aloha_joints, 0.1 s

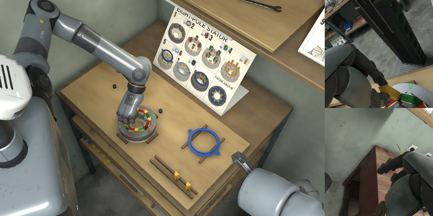R joints 62 84 -34 104 -100 82 -145, 554 -243 495, 0 0 -100, 100 0 0, 71, tips 17 -13 122, 29 105 124, 6 44 75, -13 40 67. L joints 25 88 -55 118 114 -70 -109, 328 318 121, 0 0 -100, 67 74 0, 1, tips 18 -32 123, 24 -55 125, 6 -45 64, -14 -42 56. Torso joints 861. Base. Camera 241 -393 1200, 17 55 -82, 95 -31 -1
[0.443, 1.543, -0.957, 2.057, 1.995, -1.230, -1.904, 0.01, 0.018, -0.032, 0.123, 0.024, -0.055, 0.125, 0.006, -0.045, 0.064, -0.014, -0.042, 0.056, 1.090, 1.472, -0.591, 1.813, -1.737, 1.430, -2.532, 0.74, 0.017, -0.013, 0.122, 0.029, 0.105, 0.124, 0.006, 0.044, 0.075, -0.013, 0.040, 0.067, 0.861, 0.000, 0.000, 0.000]

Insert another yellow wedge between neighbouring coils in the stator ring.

[0.439, 1.529, -0.967, 2.061, 1.954, -1.222, -1.914, 0.00, 0.020, -0.045, 0.119, 0.023, -0.041, 0.119, 0.006, -0.045, 0.064, -0.013, -0.042, 0.057, 1.090, 1.473, -0.591, 1.813, -1.737, 1.430, -2.532, 0.74, 0.017, -0.013, 0.122, 0.029, 0.105, 0.123, 0.006, 0.044, 0.075, -0.013, 0.040, 0.068, 0.861, 0.000, 0.000, 0.000]
